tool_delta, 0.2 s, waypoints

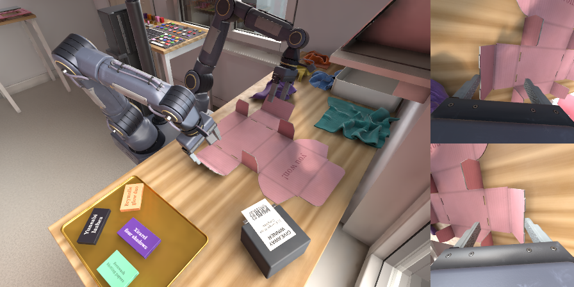R -42 520 533, 26 93 26, -65 37 -66, 93. L 233 520 816, -25 93 -27, -65 -36 -67, 94. Base. Camera 606, -2 68 73, 100 3 0

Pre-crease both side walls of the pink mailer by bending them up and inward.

R499470497535499500499 L499531497466499501499
